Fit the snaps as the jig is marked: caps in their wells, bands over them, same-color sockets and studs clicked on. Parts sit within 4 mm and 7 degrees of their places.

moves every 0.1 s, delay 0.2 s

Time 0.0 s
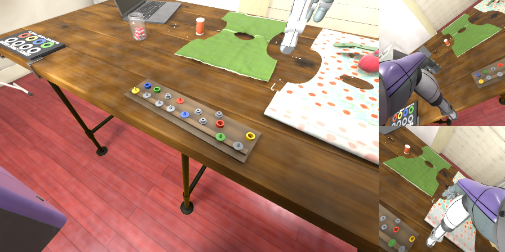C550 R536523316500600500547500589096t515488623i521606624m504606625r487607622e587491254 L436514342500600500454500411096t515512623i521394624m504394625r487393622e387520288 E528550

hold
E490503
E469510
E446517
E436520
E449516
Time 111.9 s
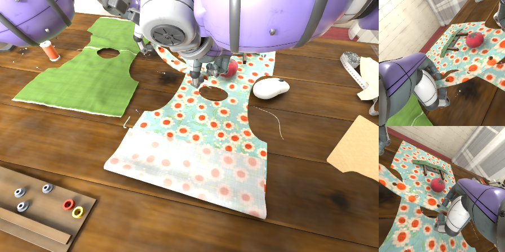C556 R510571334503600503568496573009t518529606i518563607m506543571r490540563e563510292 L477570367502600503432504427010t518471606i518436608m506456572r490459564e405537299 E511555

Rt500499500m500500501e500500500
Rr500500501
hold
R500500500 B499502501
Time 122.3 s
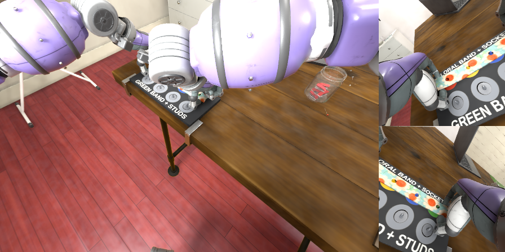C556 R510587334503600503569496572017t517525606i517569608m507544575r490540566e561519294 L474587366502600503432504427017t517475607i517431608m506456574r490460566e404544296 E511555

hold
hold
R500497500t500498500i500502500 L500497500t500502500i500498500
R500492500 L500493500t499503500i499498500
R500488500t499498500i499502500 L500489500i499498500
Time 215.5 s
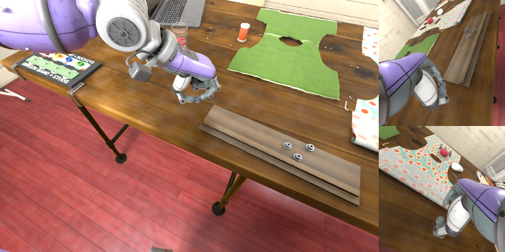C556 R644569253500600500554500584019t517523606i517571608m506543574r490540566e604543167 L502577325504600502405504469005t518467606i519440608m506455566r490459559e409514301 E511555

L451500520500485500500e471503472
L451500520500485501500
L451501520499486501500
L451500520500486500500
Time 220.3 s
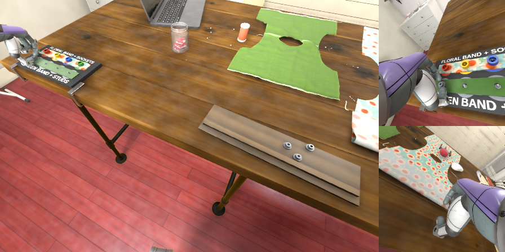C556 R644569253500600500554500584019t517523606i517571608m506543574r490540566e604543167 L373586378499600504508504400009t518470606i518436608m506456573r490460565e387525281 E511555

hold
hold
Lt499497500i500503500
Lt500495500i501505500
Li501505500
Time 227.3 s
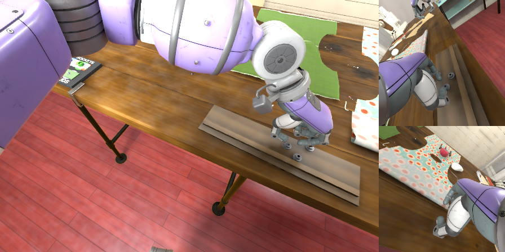C556 R644569253500600500554500584019t517523606i517571608m506543574r490540566e603543167 L557585300503600499405504532009t517470606i518436608m507457574r490460566e461523314 E511555

L498507498
L499508500
L500507500
L500505500
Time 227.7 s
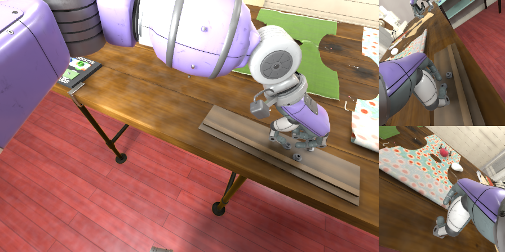C556 R644569253500600500554500584019t517523606i517571608m506543574r490540566e604543167 L556587300503600499405504531009t517470606i518436608m507457574r490460566e460524314 E511555

L500503500
hold
hold
Lt500496500i500505500
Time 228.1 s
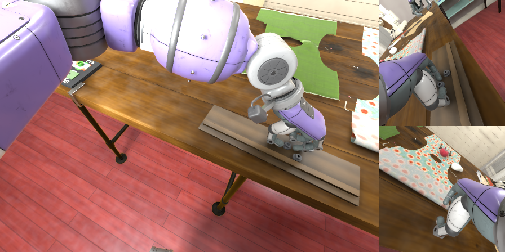C556 R644569253500600500554500584019t517523606i517571608m506543574r490540566e603543167 L556589299503600499405504531009t517470606i518436608m507457574r490460566e460525314 E511555

hold
Li501505500
hold
Lt500500499i500502499m500500499
Lt500499499i500503498m500500497r500500497
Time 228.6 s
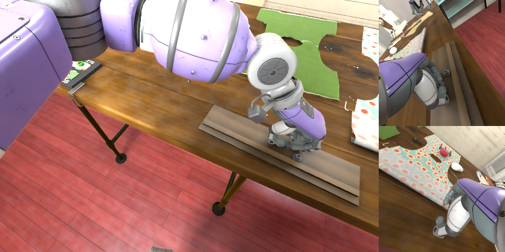C556 R644569253500600500554500584019t517523606i517571608m506543574r490540566e604543167 L556589300503600499405504531005t517468606i518440608m507457574r490460566e460525314 E511555

L500500500t500498499
L500498500m500500497r500500497
L500494500m500500497r500500497
L500489500t500497499i501504499m500500497
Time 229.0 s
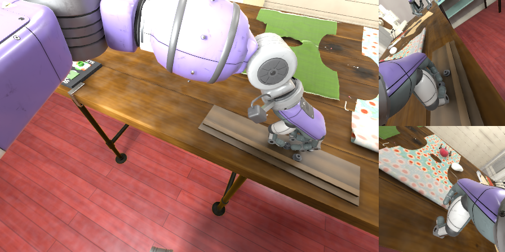C556 R644569253500600500554500584019t517523606i517571608m506543574r490540566e604543167 L556589300503600499405504531005t518468606i518440608m507457572r490460564e460525314 E511555

L493482503500498500500m500500497r500499498e492485500
L483476507500494500500
L471477512500491500500
L460483517500488500500
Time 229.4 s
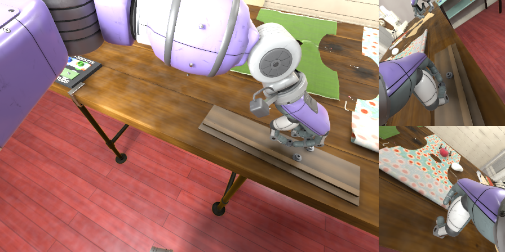C556 R644569253500600500554500584019t517523606i517571608m506543574r490540566e603543167 L555584300503600499405504530004t518468607i518440608m507456568r490459560e458522314 E511555

L454491520500486500500m500499499r500499499e452486494
L451496520500485500500e450487490
Re500499500 L451499520500485500500e451493487
L451500520499485501500e451496485
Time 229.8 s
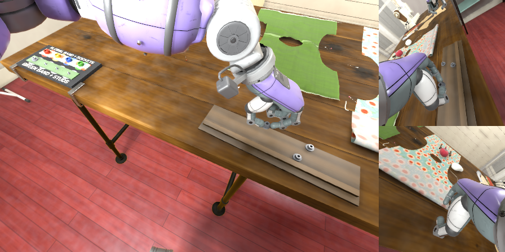C556 R644569253500600500554500584019t517523606i517571608m506543574r490540566e603543167 L539577307504600500401504513004t518468607i519440608m507456567r490459560e441514313 E511555

L453500521499486501500e456497483
L452502521500485501500
L451500521500485500500
L451500520500485500500
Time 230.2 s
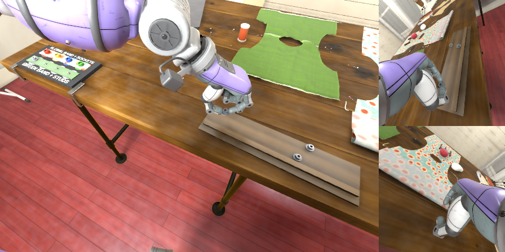C556 R644569253500600500554500584019t517523606i517571608m506543574r490540566e604543167 L518577316504600500401504491005t518468607i519440608m507456566r490458559e420512306 E511555

L452500520500486501500e464503474
L453500521500486501500
L452500521500485501500
L452500520500485501500
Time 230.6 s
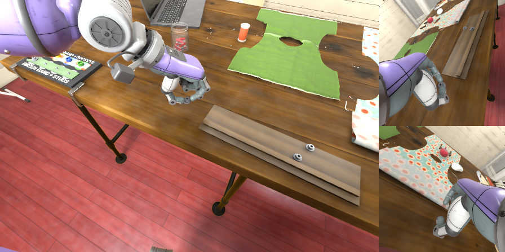C556 R644569253500600500554500584019t517523606i517571608m506543574r490540566e604543167 L497577325504600501405504469005t518468607i519440608m507456566r490458559e402514296 E511555

L451500521500485500500
L452500521500485500500e479505473
L452500520500485501500
L452500520500485501500
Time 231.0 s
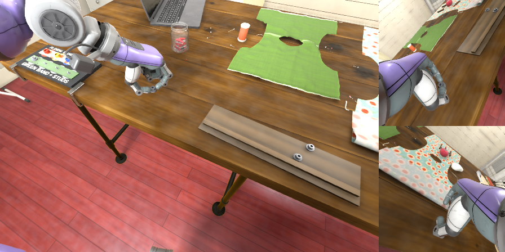C556 R644569253500600500554500584019t517523606i517571608m506543574r490540566e604543167 L478576332503600502413504451005t518468607i519440608m507456566r490458559e389518283 E511555

L452500520500486501500
L451500521500485500500
L452500521500485500500
L453500520500485501500
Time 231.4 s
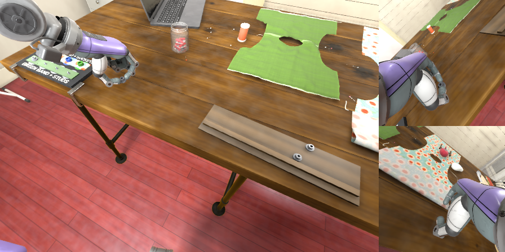C556 R644569253500600500554500584019t517523606i517571608m506543574r490540566e604543167 L454577342503600502428504431005t518468607i519440608m507456566r490458559e383521273 E511555

L452500521500485501500
L451500521501485501500
L453500520501486501500
L452500521500485500500
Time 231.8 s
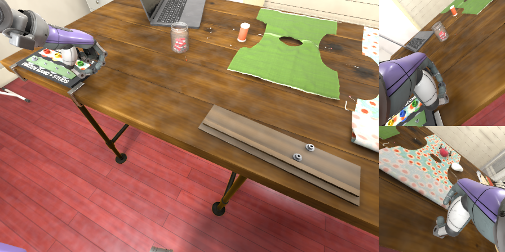C556 R644569253500600500554500584019t517523606i517571608m506543574r490540566e603543167 L436576350502600503444503418005t518468607i519440608m507456566r490458559e380524267 E511555

L452500521500485500500
L453500520500485501500e501497504
L453500520500485501500e503495506
Re501498500 L453502520501485501500e504495509
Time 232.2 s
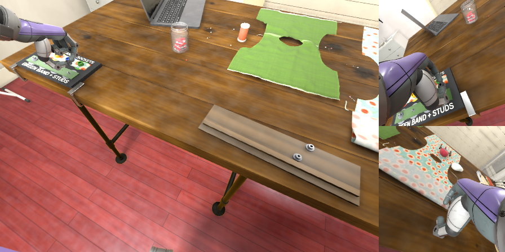C556 R644569253500600500554500584019t517523606i517571608m506543574r490540566e604543167 L412577360502600503466504406005t518468607i519440608m507456566r490458559e379525266 E511555

L455505520501486501500
L462506516500489500500
L472508512500492500500
L484510507501495501500
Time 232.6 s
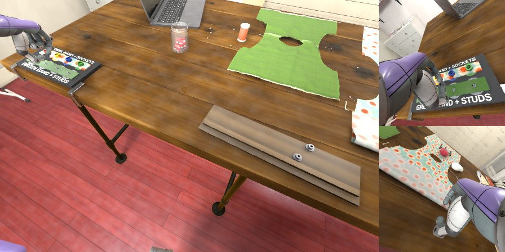C556 R644569253500600500554500584019t517523606i517571608m506543574r490540566e604542166 L392577369500600504487504401005t518468607i519440608m507456566r490458559e381523270 E511555

L494508503
L499504501500499500500
hold
hold
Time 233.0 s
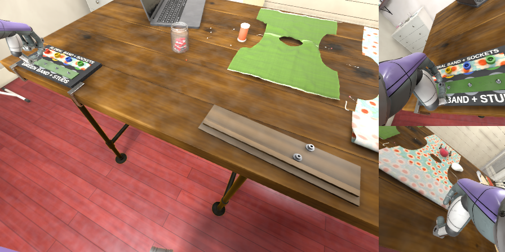C556 R644569253500600500554500584019t517523606i517571608m506543574r490540566e603542166 L383581372500600504495504400005t518468607i519440608m507456566r490458559e383523273 E511555

L500499500
L502501500
L505504500
L505507499
L503507500
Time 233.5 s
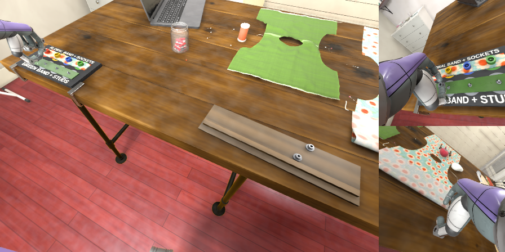C556 R644569253500600500554500584019t517523606i517571608m506543574r490540566e603542166 L383581373500600504496504400005t518468607i519440608m507456566r490458559e383523273 E511555

L501507500
L500506500
L500505500
L500503500t501497498i500503499
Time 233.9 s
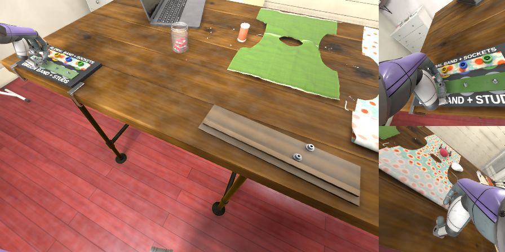C556 R644569253500600500554500584019t517523606i517571608m506543574r490540566e603542166 L385584372500600504496504400005t518468607i519440608m507456566r490458559e383524274 E511555

L500502500t501498499i500501499
Lt499500500i501500500
Lt499501500i500499500
Lt500502500i500498500
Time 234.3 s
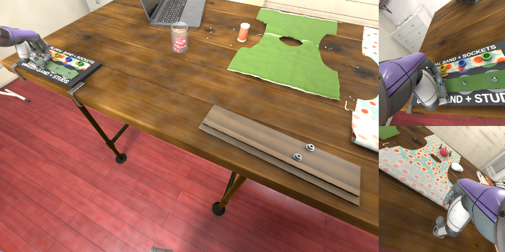C556 R644569253500600500554500584019t517523606i517571608m506543574r490540566e603542166 L385586372500600504496504400005t518467607i518440608m507456566r490458559e383524274 E511555

Lt500503500i499496500m500500502r500501501
Lt500501500m500501505r500501504
Lm500501505r500501505
Lm500501505r500501505
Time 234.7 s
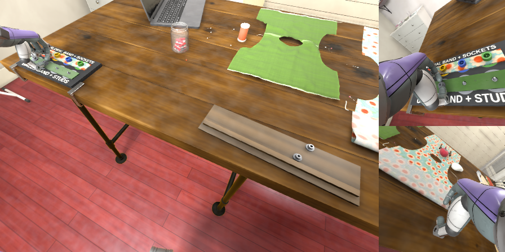C556 R644569253500600500554500584019t517523606i517571608m506543574r490540566e603542166 L385586372500600504496504400008t518469607i518438608m507456566r490458559e383524274 E511555

L499497500
L498491500i500500499m500500502
L498490500r500500501
hold
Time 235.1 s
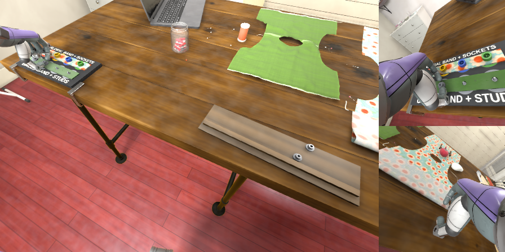C556 R644569253500600500554500584019t517523606i517571608m506543574r490540566e603542166 L385586372500600504496504400008t517470607i518436608m507457573r490460565e383524274 E511555

L500500500
Lt500497500i500502500m500500501
Lt500495500i500505500
hold
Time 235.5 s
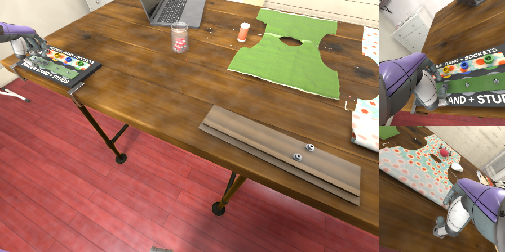C556 R644569253500600500554500584019t517523606i517571608m506543574r490540566e603542166 L384583372500600504496504400008t517470607i518436607m507457573r490460566e383524273 E511555

Li500505500
Li501505500
Lt500499500i501505500
Lt500498500i501505500
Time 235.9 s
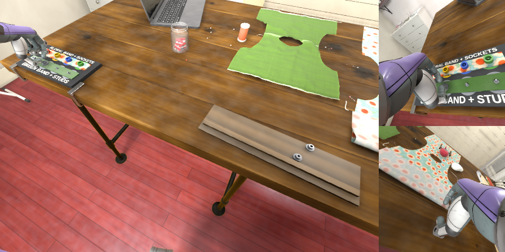C556 R644569253500600500554500584019t517523606i517571608m506543574r490540566e603542166 L384583372500600504496504400001t517465607i518441608m507457574r490460566e383524273 E511555

Lt500497500i500505500
Lt500497500
Lt500496500
L500501500t500495500
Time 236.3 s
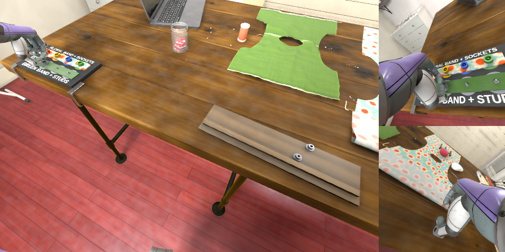C556 R644569253500600500554500584019t517523606i517571608m506543574r490540566e603542166 L385583372500600504496504400000t517463607i519447608m507457574r490460566e383524273 E511555

L500503500t500500499
L500506500t501498498i501503498m500500498r500500498
L500508499m500500497r500500497
L499509499m500500497r500500497
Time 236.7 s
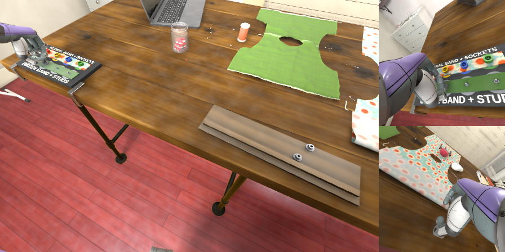C556 R644569253500600500554500584019t517523606i517571608m506543574r490540566e603542166 L385584372500600504496504400000t517460607i519448609m507457574r490460566e383524273 E511555

L499512498t500497499i500503499m500500497r500500497
L499514498m500500497r500500497
L499514498m500500497
L498514498m500500497r500499498
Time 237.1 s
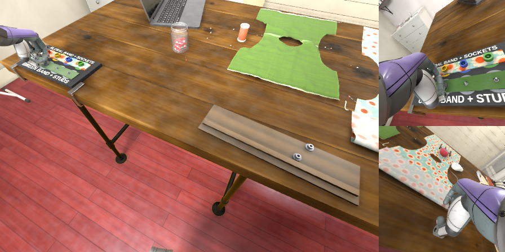C555 R644569253500600500554500584019t517523606i517571608m506543574r490540566e603542167 L384585373501600505496505400000t517460605i520449606m507457571r490460563e383525274 E511555

Lm500499498
hold
L499513498
L499506499t501499501i500500501m499500501r500500501
L500499500t500501501i499496501m499502504r500501504
L500492501t500509503i498488502m500500504r500501506
